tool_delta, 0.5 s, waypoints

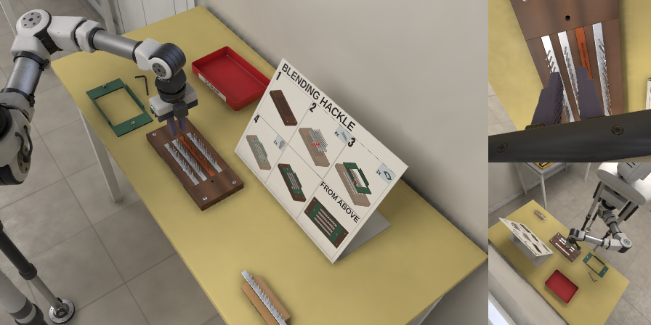R -175 905 851, -1 100 1, 82 0 57, 17. Base. Camera 1008, 0 78 63, 100 0 0

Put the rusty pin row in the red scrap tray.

R450521520500500500500 B500500500
